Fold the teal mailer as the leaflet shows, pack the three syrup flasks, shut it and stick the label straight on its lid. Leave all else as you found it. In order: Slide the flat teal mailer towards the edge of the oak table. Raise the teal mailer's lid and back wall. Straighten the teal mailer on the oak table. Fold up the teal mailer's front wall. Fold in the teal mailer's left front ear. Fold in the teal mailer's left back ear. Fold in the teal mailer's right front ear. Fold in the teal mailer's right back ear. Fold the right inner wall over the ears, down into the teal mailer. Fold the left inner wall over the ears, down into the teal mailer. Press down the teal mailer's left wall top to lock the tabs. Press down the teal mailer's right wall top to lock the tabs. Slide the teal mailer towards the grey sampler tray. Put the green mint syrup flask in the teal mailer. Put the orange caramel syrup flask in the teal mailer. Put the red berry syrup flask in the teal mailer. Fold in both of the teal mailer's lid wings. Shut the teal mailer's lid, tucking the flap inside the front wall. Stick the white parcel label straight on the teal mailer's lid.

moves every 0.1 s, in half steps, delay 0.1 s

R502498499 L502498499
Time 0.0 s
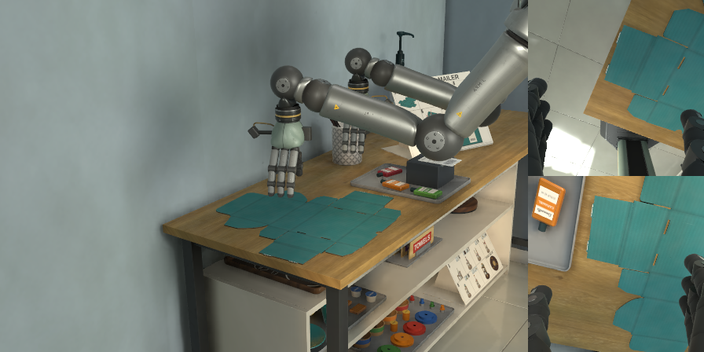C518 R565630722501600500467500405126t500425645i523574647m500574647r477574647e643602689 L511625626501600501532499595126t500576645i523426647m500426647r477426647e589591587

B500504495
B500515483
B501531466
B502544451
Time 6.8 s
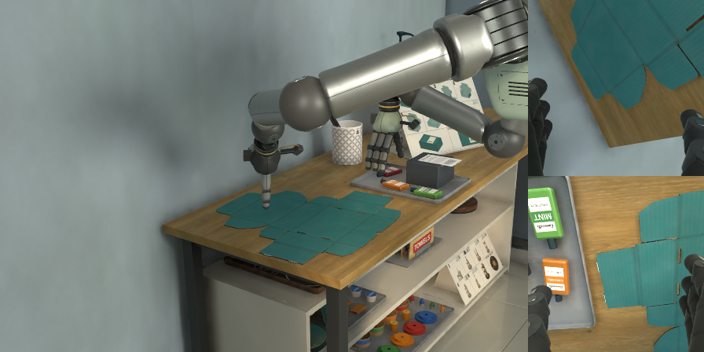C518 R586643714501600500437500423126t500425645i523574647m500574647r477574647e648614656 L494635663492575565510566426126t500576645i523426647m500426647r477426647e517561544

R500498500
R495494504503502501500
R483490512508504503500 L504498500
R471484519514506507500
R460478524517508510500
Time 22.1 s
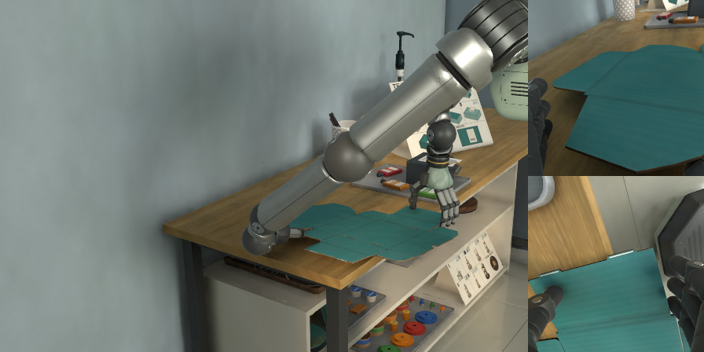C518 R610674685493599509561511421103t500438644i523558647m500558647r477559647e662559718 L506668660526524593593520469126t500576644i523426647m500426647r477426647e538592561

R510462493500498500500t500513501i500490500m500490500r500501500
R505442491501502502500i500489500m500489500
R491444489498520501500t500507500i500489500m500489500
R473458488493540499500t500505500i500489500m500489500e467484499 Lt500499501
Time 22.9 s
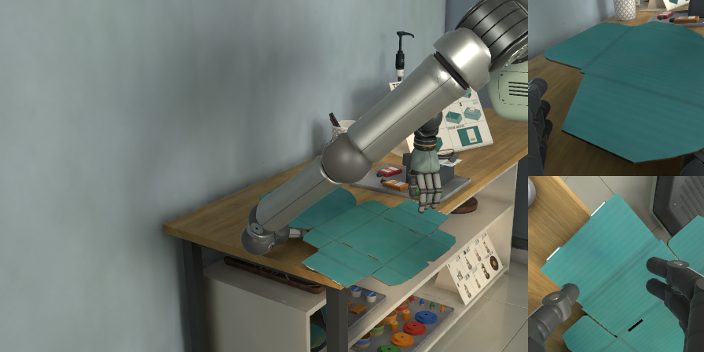C518 R597661679496600503503503400065t500455645i523538647m500538647r477560647e652557717 L506668661526524593593520469126t500576645i523426647m500426647r477426647e538592560

R430498450492580501500t500507500
R427502438497576503500t500505499i500495499m500495499r500493500
R431510438499566503500t500500499i500499500m500499500r500499500
R438520444499558503500t500502500r500497500e434528455
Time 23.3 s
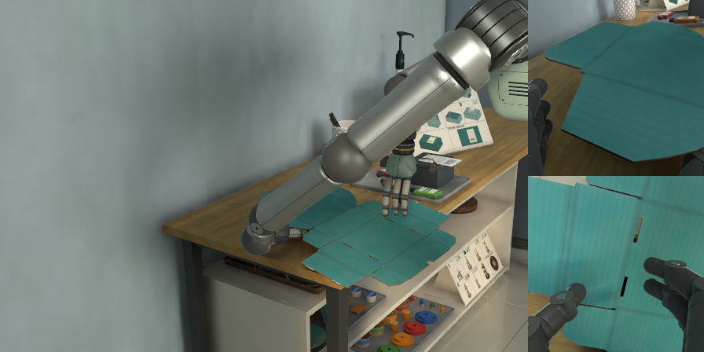C518 R581662667496600501450499414055t500461645i523534646m500534646r477556647e637564709 L506668660526524593593520469126t500576645i523426647m500426647r477426647e538592560

R463538466501536502500r500496500
R490552487501512502500r500491500 Lt500500499
R502550499r500489500
R504538500r500488500
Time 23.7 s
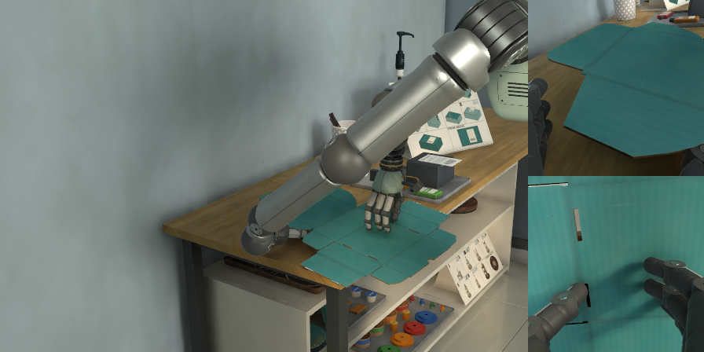C518 R575671663495600501436498423056t500462645i523535646m500535647r477548647e632569703 L506668660526524593593520469126t500575645i523426647m500426647r477426647e537592560

R505524502r500488500
Rr500489500
Rt500509499i500496500m500496499r500499500
Rt500516498i500493500m500493499r500498500 Lt500501500
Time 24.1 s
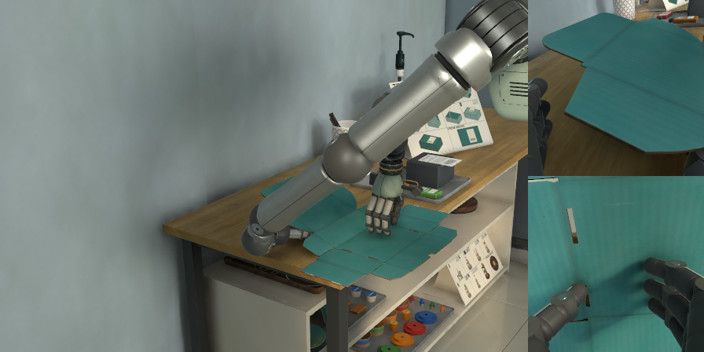C518 R575671662496600502436499423056t500462644i523535646m500535647r477539647e631570702 L506668660526524593593521469126t500575645i523426647m500426647r477426647e538592561

Rt500513498i500494500m500494499 L503492503t500501500
Rt500510499i500495500m500498500r500500499 L505472507498502495500t500501500
R506518499502500504500t500505500i500495501r500502500 L507452510495506489500
R506518499503498507500r500503500 L518444505490516483500
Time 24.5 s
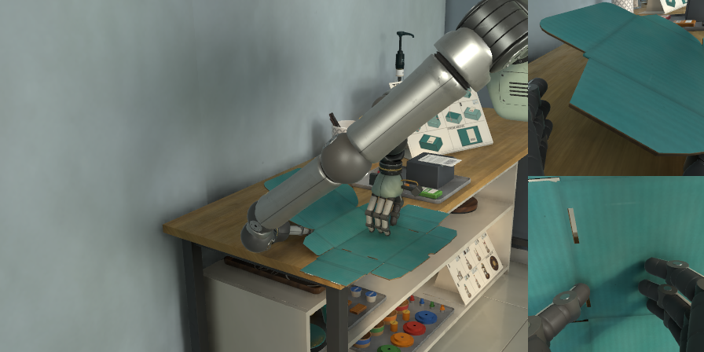C518 R575672663495600502436498423048t500465644i523536645m500530646r477539646e632570702 L506663661529524593593517466126t500576644i523426647m500426647r477426647e535591557

R506518499505498511500t500503500i500496501r500503500 L535450495485526476500
R509518500506498519500 L547464492486528482500
R509516500508498523500t500501500i500499501m500504500r500502500 L555474495490528493500
R510514502510500522500t500503500i500498501m500501500 L561482499494522501500t500501500
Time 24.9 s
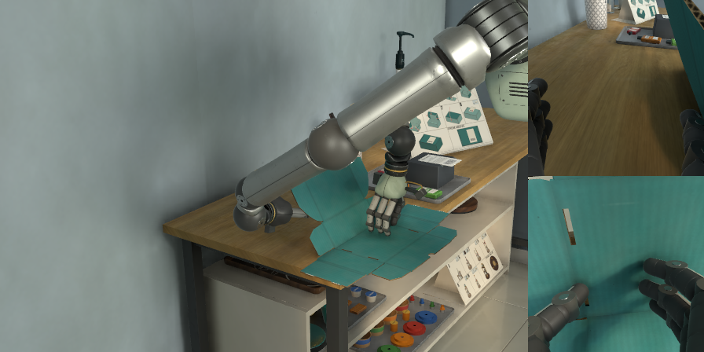C518 R576671662482598506437493423051t500464644i523535645m500532646r477542646e637571705 L517654660551528581584504446126t500575645i523426647m500426647r477426647e530583559

R508514503512498521500 L564488502496512502500
R505514502511498519500 L565494500497506508500e497504449
R503514503507498516500t500504500i500497501 L562494501498504516500
L549494502497502519500t500503499
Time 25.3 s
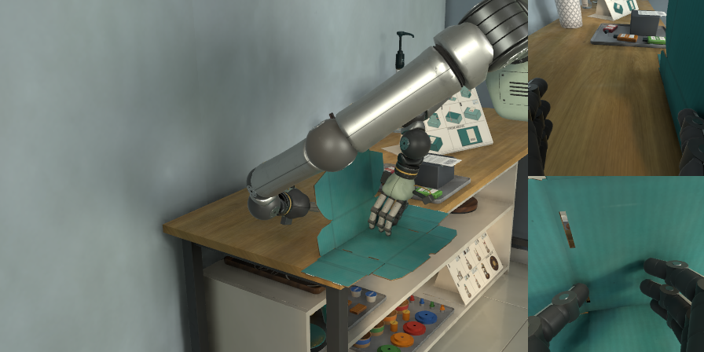C518 R576671662471595511438490422050t500464644i523535645m500532646r477543646e643572707 L531652660553534578580510441126t500573646i523426647m500426647r477426647e529583549

L538496503497502517500t500504498
L521498502
L507500501502500504500t500504498
L503500501501500502500t500504498
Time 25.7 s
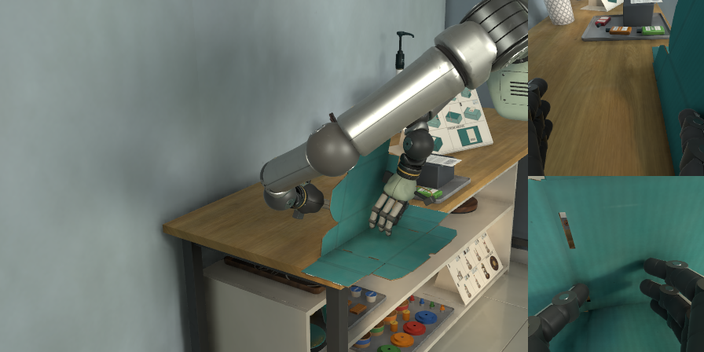C518 R576671662471595511438490422050t500464644i523535645m500532646r477543646e643572707 L534652661551538577579514441126t500574646i523426647m500426647r477426647e529583545

R500516504503498503500 Lt500504498
hold
L496502500501498497500t500504498
L473504499501498487500t500504498
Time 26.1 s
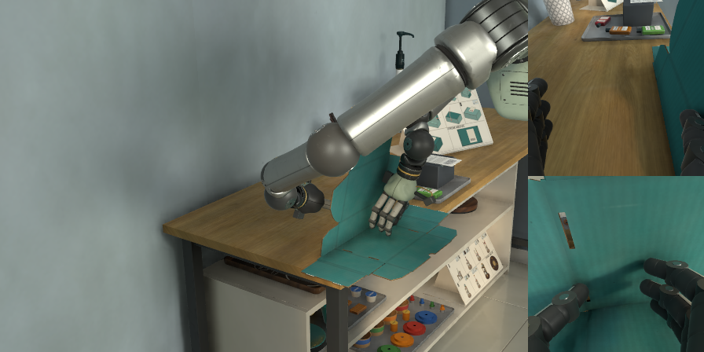C518 R576671662471595511438490422050t500464644i523535645m500532646r477543646e643572707 L534652661551537577580514441126t500575645i523426647m500426647r477426647e529583545

L448506497501498478500t500504498
L436506498503496481500
L434506499503496488500
L438508499504490494500
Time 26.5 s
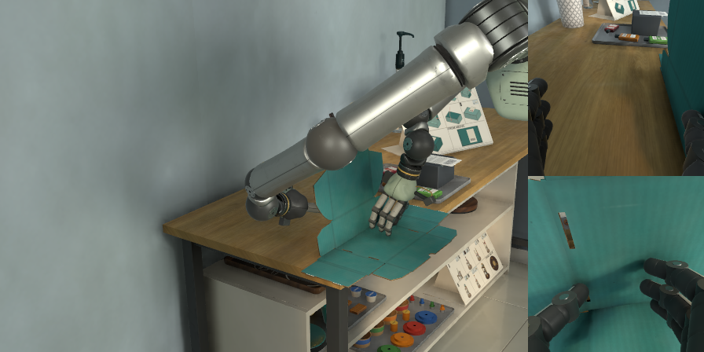C518 R576671662471595511438490422050t500464644i523535645m500532646r477543646e643572707 L521654660554529579582504443126t500577644i523426647m500426647r477426647e529582557

L443510499504482498500
L448522501507474506500
L453528508509470511500t500501500
L472520506506480508500t500499500
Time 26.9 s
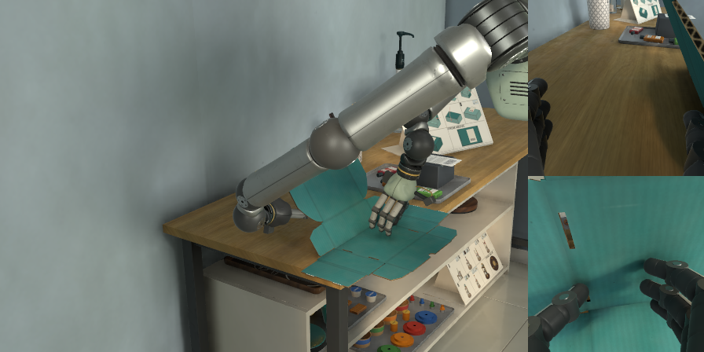C518 R576671662471595511438490422050t500464644i523535645m500532646r477543646e643572707 L509658661538526589590509458126t500579643i523426647m500426647r477426647e532586558

L491506504
Lt500498501
L501500502500498500500t500498501
hold
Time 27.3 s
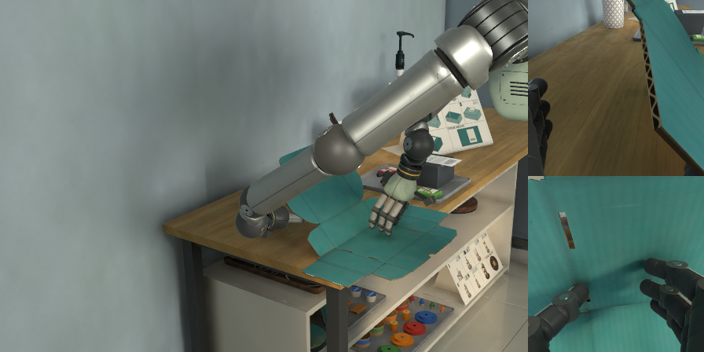C518 R576671662471595511438490422050t500464644i523535645m500532646r477543646e643572707 L508659662535525590592510462126t500577644i523426647m500426647r477426647e533588558

hold
hold
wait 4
R512486512497494493500t500501501i500499502m500502501r500501500
R528460523494484481500t500491502i500507502m500512501r500508500e503460523
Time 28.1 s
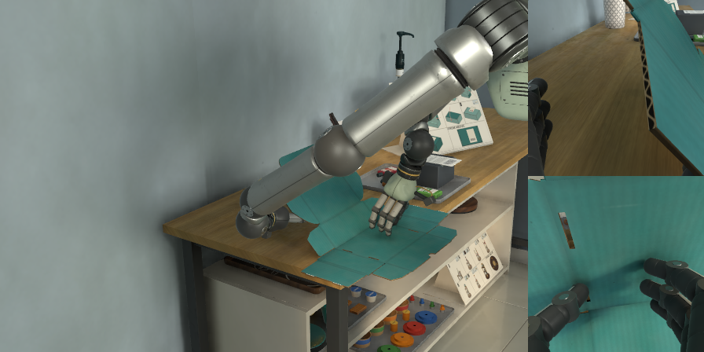C518 R577670663473596510439491421050t500464644i523535646m500532646r477543646e643571708 L508659661535525590592510462126t500576645i523426647m500426647r477426647e533588558

R553452542495458474500t500481501i500521501m500523501r500514500e517440534 L502498499
R579462559498434470500t500477500i500523500m500525500r500515500e535436539
R588472562504420474500t500481499i500518500
R589482553511412480500
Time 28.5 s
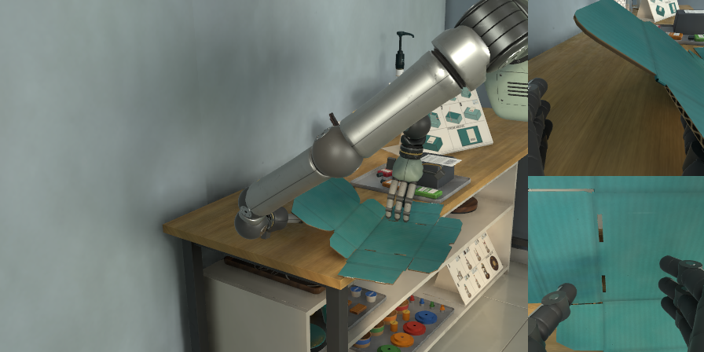C518 R592662674491600501477499403094t500445646i523556647m500556647r477557647e649558715 L508659662535525590592510462126t500576645i523426647m500426647r477426647e533588557

R585492539517406488500
R577498527518406496500
R567508518517418499500e541484513
R557516514515432500500t500499500
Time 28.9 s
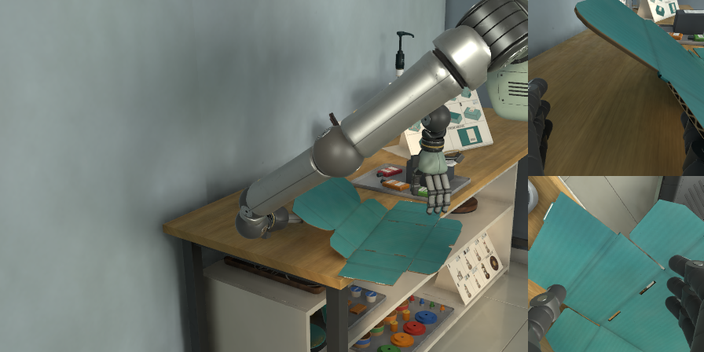C518 R609662681493599509543512410102t500439645i523559647m500559647r477559647e659553719 L508659662535525590592510462126t500576645i523426647m500426647r477426647e533588557

R534530507512456501500
R517544503507478501500
R502542504503492501500
R492532508501498502500
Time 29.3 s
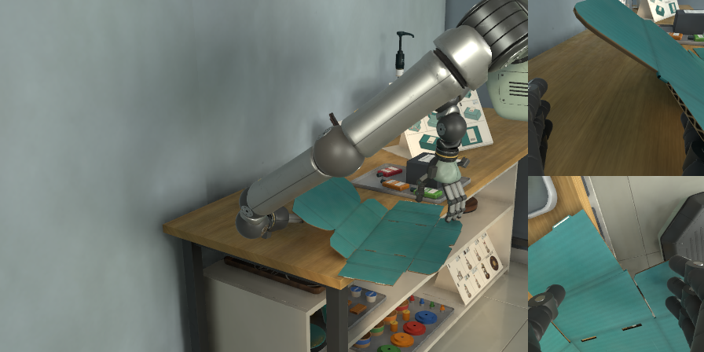C518 R613670682490599513561517423103t500439645i523559647m500559647r477559646e663557719 L508659662535525590592510462126t500576645i523426647m500426647r477426647e533588557

R485518511
R483508512
R487510510496502495500
R494516507490502491500 L506496499499502498500
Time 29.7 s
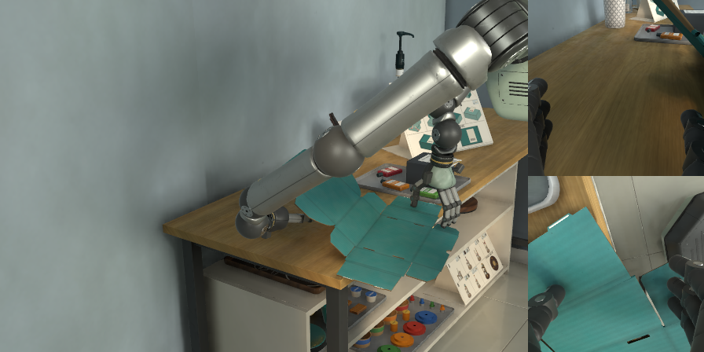C518 R610673685491599512561515422103t500439645i523559647m500559647r477561646e661558718 L508659662535525590592510462126t500576645i523426647m500426647r477426647e533588557

R498520505487500490500 L521486504495516493500
R499520503487500490500r500497501 L539474509491528491500
R501522502490500491500 L547474523493530494500
L551480536497530497500
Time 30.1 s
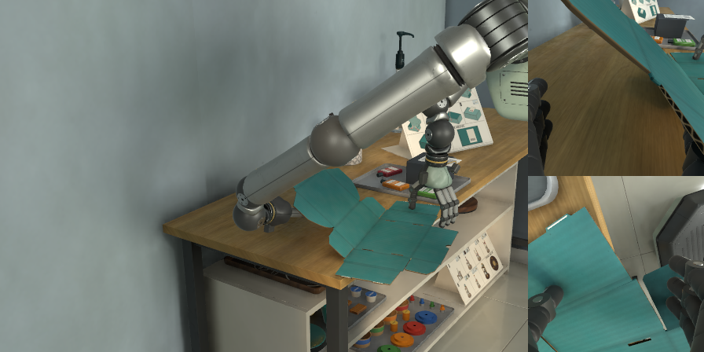C518 R609674685494600507561510422104t500437644i523559647m500559647r477560647e660558718 L517654664552527581583504445126t500576645i523426647m500426647r477426647e532583566

Rt500502502 L552484543497526499500
R501522502490500491500t500503502 L554486544498522501500
L557488540498520501500
L556490539498516501500
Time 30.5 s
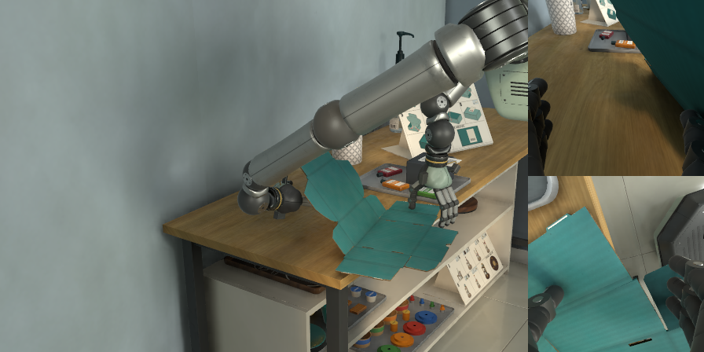C518 R609674685494599508561510421103t500438644i523559647m500559647r477560647e660558718 L528652672564528572574504433126t500575645i523426647m500426647r477426647e535579580

Rt500503503 L556492537498510501500e500494511
L557494536498506501500
L561492530500502504500
R503524501 L565494524500502509500t500501500
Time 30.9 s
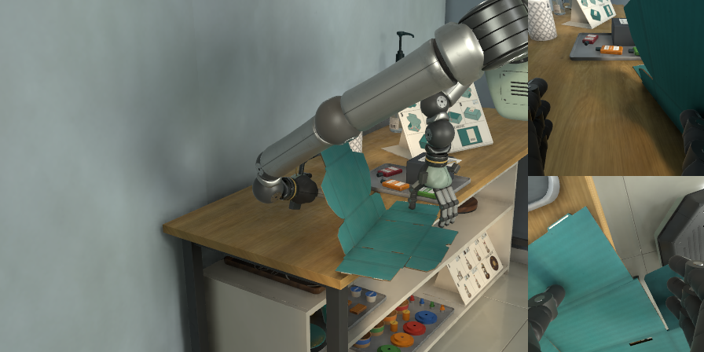C518 R609673685493599508561510421103t500439645i523559647m500559647r477559647e660558718 L541650679567530568570504429126t500575645i523426647m500426647r477426647e534579579

L564494511500502520500
L567494503502504530500
L568500496502506534500
L566504497503508536500
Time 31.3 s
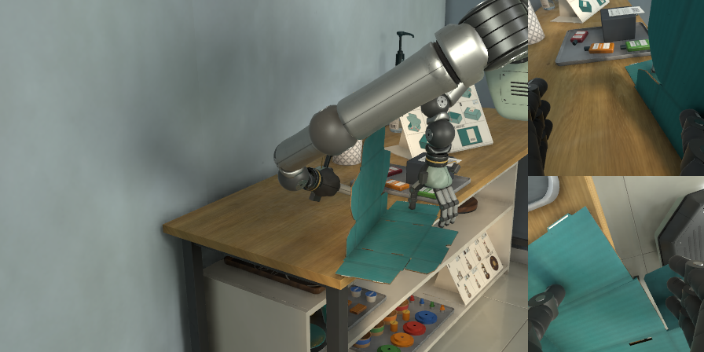C518 R609673685493599508561511421103t500438645i523559647m500559647r477559647e661558718 L555650680562542566565519427126t500575645i523426647m500426647r477426647e531581567

L541504499501506522500t500502499
L515502500499502507500
Rt500503501
hold
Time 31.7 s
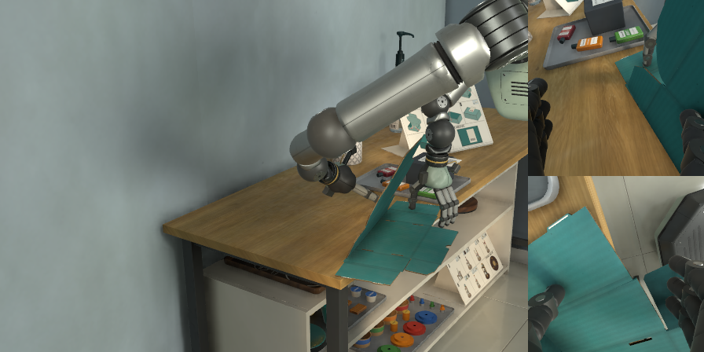C518 R609673685493599508561511422103t500438645i523559647m500559647r477559647e660558718 L560650680559548565561526425126t500575645i523426647m500426647r477426647e530581565

L504502500501500502500t500502499
Rt500503501 L523512498500506520500
L541522495500512535500
L540520496500510530500
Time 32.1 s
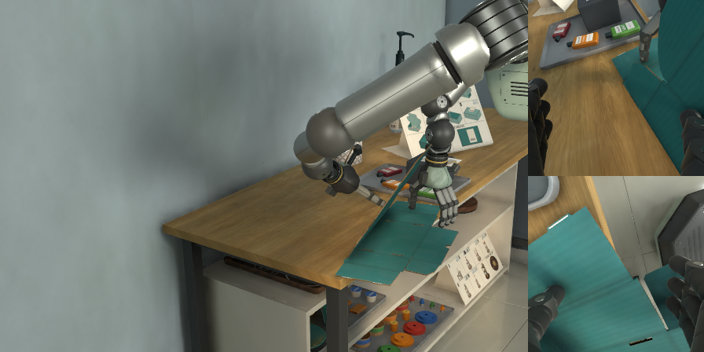C518 R609673685493599508561510421103t500439645i523559647m500559647r477559647e660558718 L564652679555556562554533422126t500575645i523426647m500426647r477426647e529580565

L525516498498506521500
L514516498498506516500t500503499
Rt500504502r500499500 L514520498500506515500e499494507
Rr500499500
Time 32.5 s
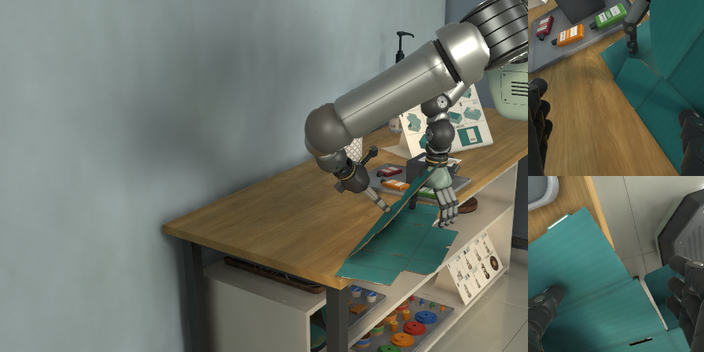C518 R609674685493599508561511421103t500438645i523559647m500559647r477559647e660558718 L568654679551563559545539420126t500573646i523426647m500426647r477426647e529578567

Rr500500501 Lt500506497
Rr500500501
Rr500501500 Lt500508496
L505516498
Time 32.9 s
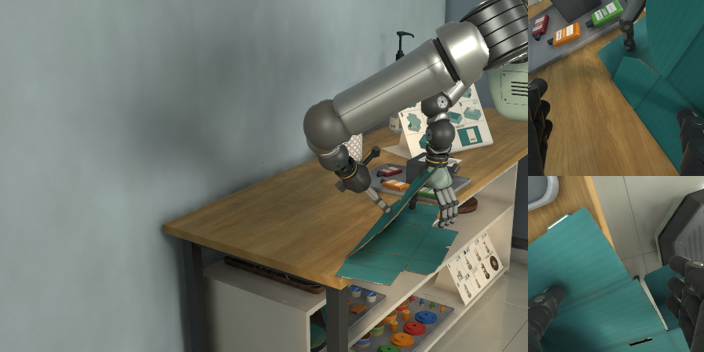C518 R609674685493599508561511421103t500438645i523559647m500559647r477559647e661558718 L568654679550564558544538419126t500572646i523426647m500426647r477426647e528577567

Rr500500499 Lt500509496
Rt500505502 Lt500509496
Lt500510496
hold
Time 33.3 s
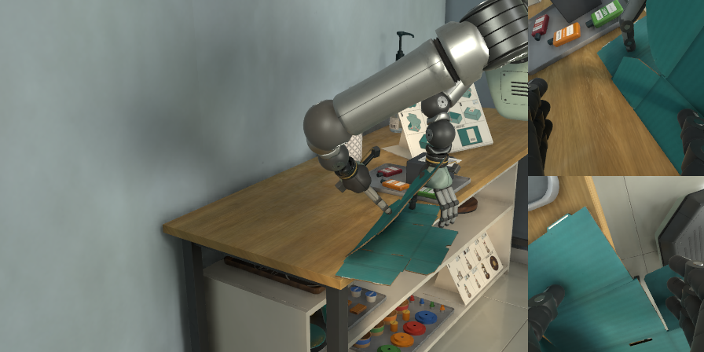C518 R609674685493599509561511422103t500438645i523559647m500559647r477559646e661558718 L568654679550564558544539419126t500573646i523426647m500426647r477426647e528577567

L505514496t500510495
L498504495502494490500t500510495
L488490497503490477500t500511494
L470478507504486463500
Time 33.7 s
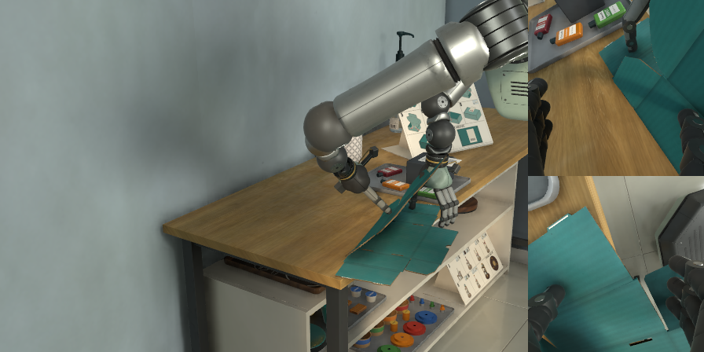C518 R609674685493599508561511422103t500439645i523559647m500559647r477559646e661558718 L566653679553560560550535421126t500576645i523426647m500426647r477426647e529579565

Rr500500501 L451474517503484453500
L436480519501486452500
L431492511499488459500t500502499
L431504498500492465500t500499501
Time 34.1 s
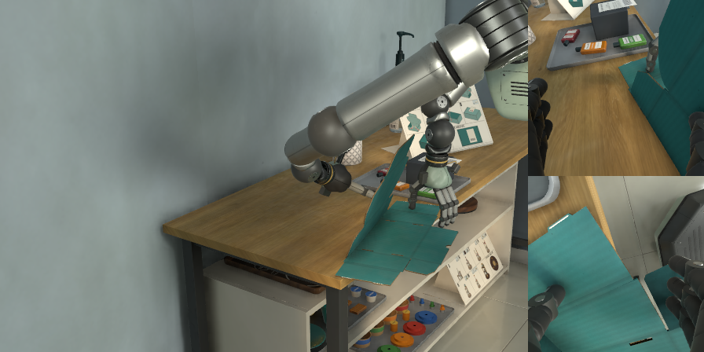C518 R609673685493599508561511422102t500439645i523559647m500559647r477560647e661558718 L554648682564540566566516427126t500583641i523426647m500426647r477426647e531581569

L430512485499494472500t500497502
L431514482498496481500t500495503
L431514482499496487500t500494503e520490555
L431512478501494493500t500495502e515498535
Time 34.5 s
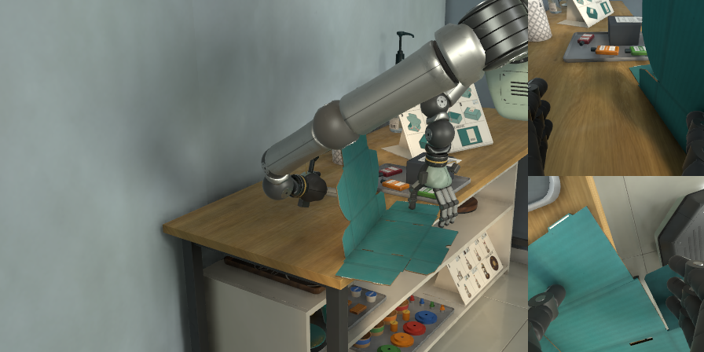C518 R609673685493599508561510422102t500439645i523559647m500559647r477560647e660558718 L539651678567530568570504429126t500579643i523426647m500426647r477426647e535579580

L432512475503488497500e508506508
L436516469502478499500e495514474
L441520465502470499500e487522440
L446524467504462498500e487536407
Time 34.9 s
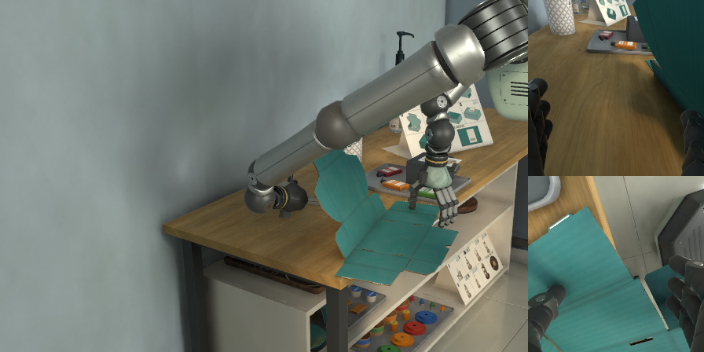C518 R609673685493599508561511422102t500439645i523559647m500559647r477560647e660558718 L525654672556527578580503441126t500576645i523426647m500426647r477426647e534582575

Rr500500499 L450524472504458500500e500546397
L466516482501472502500
Rt500504502 L487504495501490502500
hold
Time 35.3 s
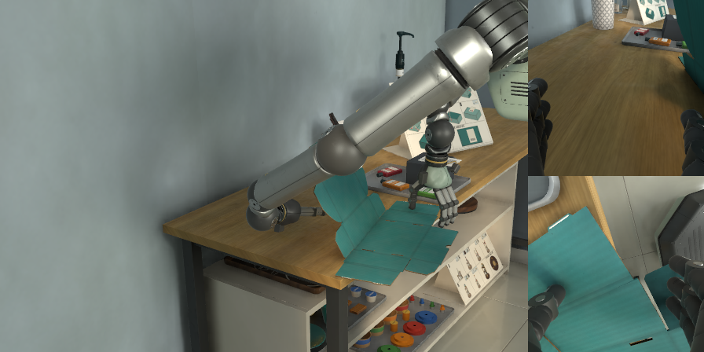C518 R609673685493599508561510421102t500439645i523559647m500559647r477560646e660558718 L517658668540526588591505458126t500576645i523426647m500426647r477426647e534588561

L501502502
hold
L496502482500498500500t500497500i500503500m500503500r500503500
Rr500499501 L485502437500492500500t500493500i500506500m500506500r500506500
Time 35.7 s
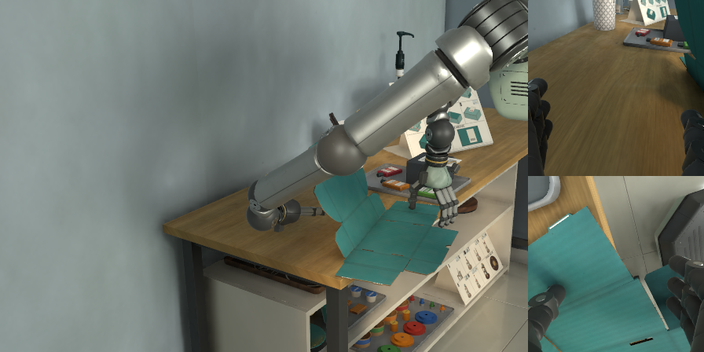C518 R609673685493599508561511422102t500439645i523559647m500559647r477560646e660558718 L516658666539526588591505458126t500575645i523427647m500427647r477427647e534589559

L475504398499486498500t500490500i500509500m500509500r500509500
L470504382499484498500t500489500i500510500m500510500r500510500
L472502388499486498500t500490500i500510500m500510500r500510500
Rt500503501 L470502387500486500500t500492499i500510499m500510499r500510499
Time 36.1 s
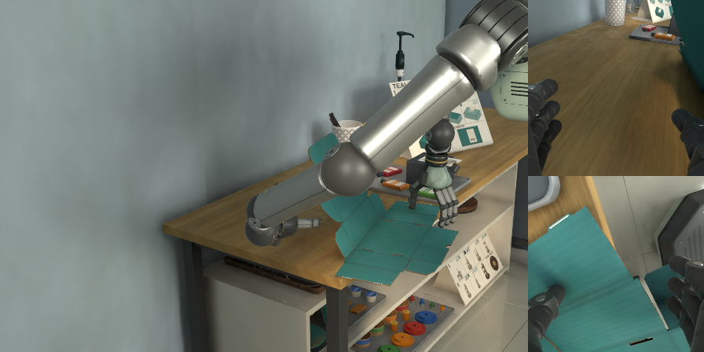C518 R609673685494599508561510421103t500439645i523559647m500559647r477559647e660558718 L510659642529526592595504469106t500563645i523439647m500439647r477439647e536591533

L478500390499486503500t500494499i500510499m500510499r500510499
L494494398499490512500t500494500i500510500m500510500r500510500
L515484406497496523500t500494500i500510500m500510500r500510500
L547470418495504539500t500492500i500511500m500511500r500511500e523444383
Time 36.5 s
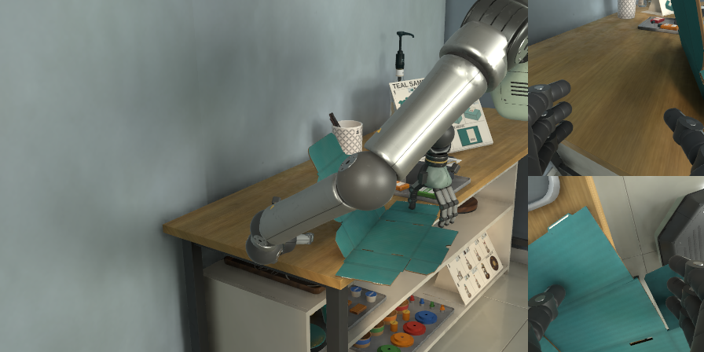C518 R609673685494599508561510421103t500439645i523559647m500559647r477559647e660558718 L508657619519530593596513476088t500557645i523451647m500451647r477451647e541586509

L571460429493508553500t500491500i500512500m500512500r500512500e520420382
L585454436492512560500t500491500i500512500m500512500r500512500
L592454440492512560500t500491500i500512500m500512500r500512500
L592462442494510560500t500491500i500512500m500512500r500512500
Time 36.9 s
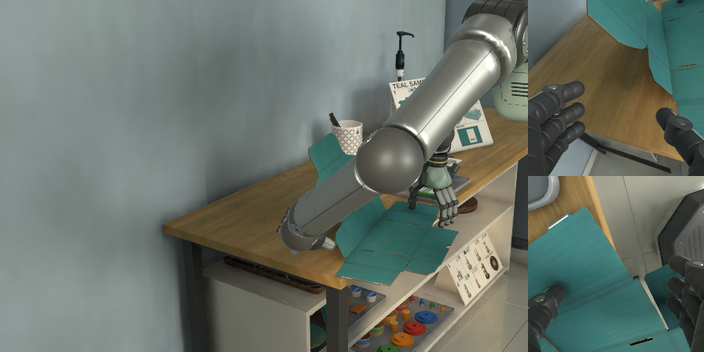C518 R609673685494599508561510421103t500439645i523559647m500559647r477559647e660558718 L524648603509543590580550468065t500548645i523464647m500464647r477464647e545566486

L594478445495506559500t500490500i500505500m500505500r500505500
L595502454499500553500t500490500i500505500m500505500r500505500
Rt500504502 L595520458504496549500t500489500i500503500m500503500r500503500
L595532458507492550500t500489500i500503500m500503500r500503500
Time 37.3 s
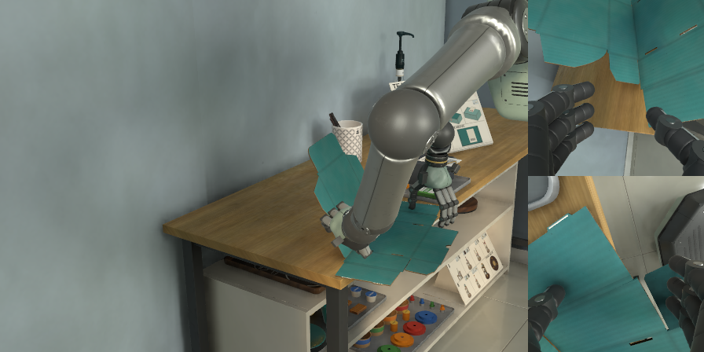C518 R609673685494599508561510421103t500439645i523559647m500559647r477559647e660558718 L545648591491545589553578466047t500537645i523472647m500472647r477472647e548556478

L594538461507490550500t500496499i500503499m500503499r500503499
L592540461506488548500t500499500i500501500m500501500r500501500
R503524501 L588544466505488546500t500498500
L574546474504492540500t500497500i500501500m500501500r500501500
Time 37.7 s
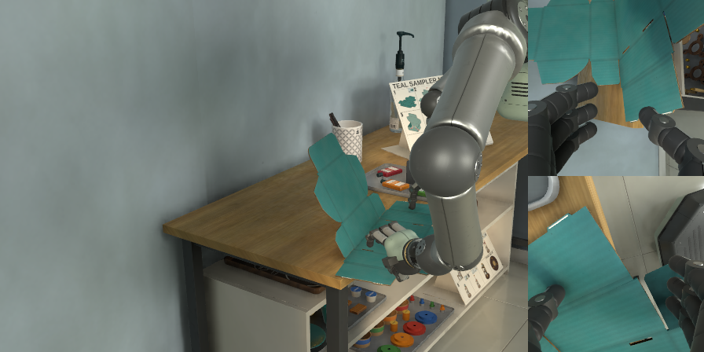C518 R609673685494599508561510421103t500439645i523559647m500559647r477559647e660558718 L564656582469534589524593473041t500532645i523474646m500474646r477474646e567573475

L550548489502494530500t500490498i500504499m500504499r500504499
Rr500501500 L523552507501496517500t500498500i500499500m500499500r500499500
L501552522501498506500t500499500i500499500m500499500r500499500
L488542532
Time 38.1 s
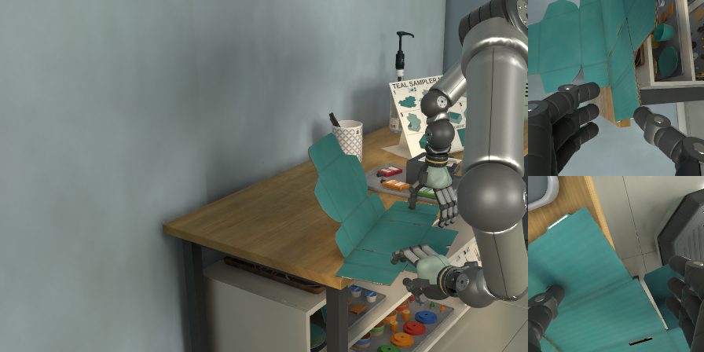C518 R609673685494599508561510421103t500438645i523559647m500559647r477559647e660558718 L571667581462527588511596475035t500528644i523474646m500474646r477474646e579585478

L483532536
L484524538e495526524
L483518540
Rt500505502 L483514540
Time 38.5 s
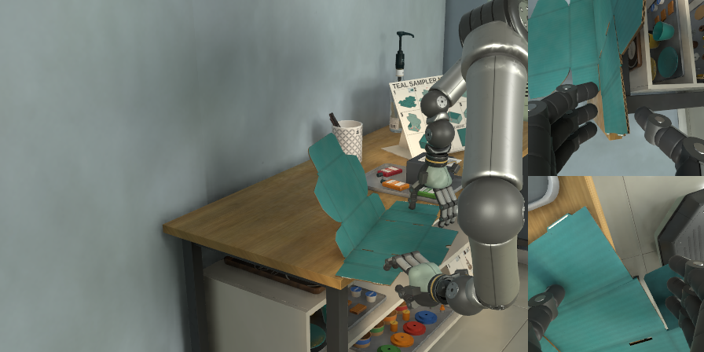C518 R609673685494599508561510421103t500438645i523559647m500559647r477559647e660558718 L568673589462527588511596475036t500528645i523474646m500474646r477474646e580592483

L484512533
Rt500505501 L490506517498500501500
Rr500501499
hold
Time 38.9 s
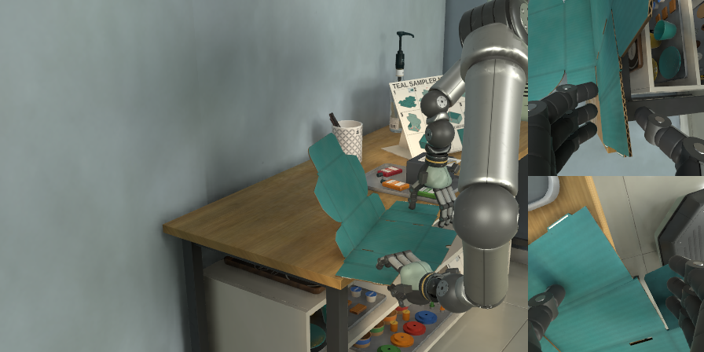C518 R609673685493599508561510421102t500439645i523559647m500559647r477560647e660558718 L565674593462527588511596475036t500528645i523474646m500474646r477474646e580594486

hold
hold
hold
Rr500500501 L498500505
hold
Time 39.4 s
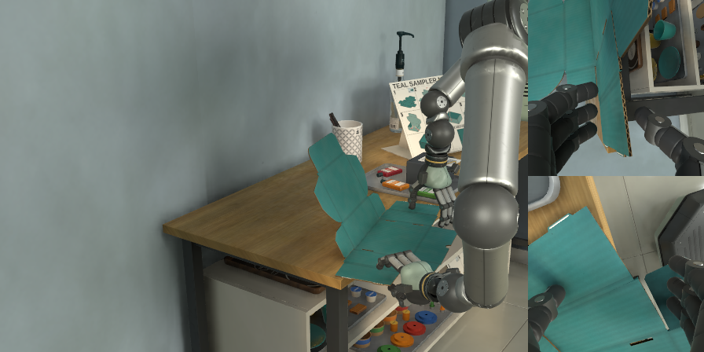C518 R609674685494599508561510421102t500439644i523559647m500559647r477560646e660558718 L566674593462527588511596475036t500528645i523474646m500474646r477474646e580594486

hold
Rt500504502
hold
Rt500505502
Rt500506501i500497500m500496500r500496500 Lt500496500i500504500m500504500r500504500
Rt500509501i500493500m500493500r500493500
Rt500512501i500490500m500490500r500489500 Lt500496500i500504500m500504500r500504500
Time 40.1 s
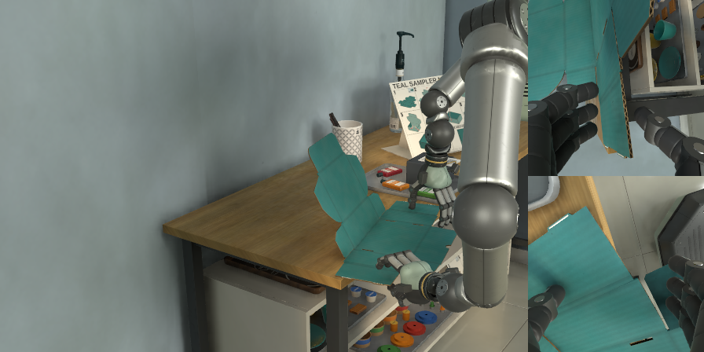C518 R609674685494599508561510421099t500439644i523557647m500556647r477557647e660558718 L565674594462527588511596475032t500526645i523476646m500476646r477476646e580594486

Rt500513501i500489500m500489500r500488500 Lt500496500i500504500m500504500r500504500
Ri500489500m500489500r500488500 Lt500496500i500504500m500504500r500504500
Rt500512501i500489500m500489500r500488500 Lt500496500i500504500m500504500r500504500
Rt500513501i500489500m500489500r500501500 Lt500496500i500504500m500504500r500504500
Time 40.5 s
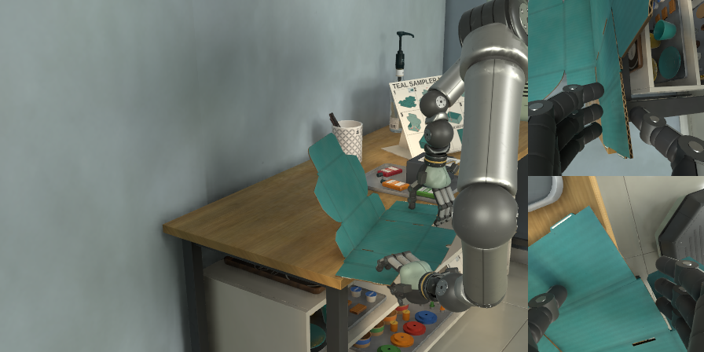C518 R609674686494599508561510421083t500441643i523542647m500542647r477547647e660558718 L565674594462527588511596475022t500521644i523481646m500481646r477481646e580594486

Rt500515501i500496500m500495500r500501500 Lt500496500i500504500m500504500r500504500
Rt500517502i500495500m500496500 Lt500496500i500504500m500504500r500504500
Rt500519502m500499500 Lt500496500i500504500m500504500r500504500
Rt500520502 Lt500496500i500504500m500504500r500504500
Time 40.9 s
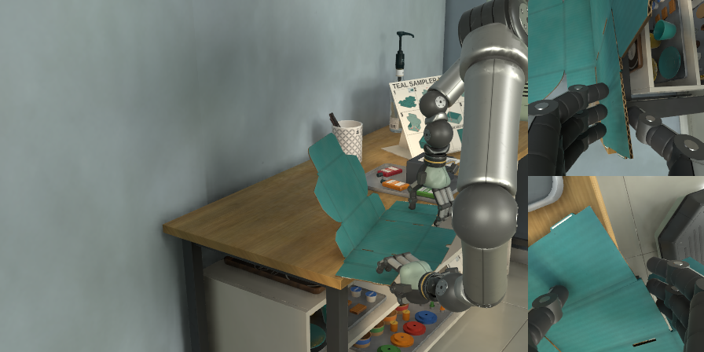C518 R609674686494599508561510421078t500443643i523537647m500538647r477549646e660558718 L565674594462528588511596475015t500518644i523485646m500485646r477485646e580594486

Rt500512501i500498499m500497499r500496500 Lt500496500i500504500m500504500r500504500
Rt500519501i500496499m500493499r500493500 Lt500496500i500504500m500504500r500504500
Rt500525500i500493498m500490498r500489500 Lt500496500i500504500m500504500r500504500
Ri500494499 Lt500496500i500504500m500504500r500504500
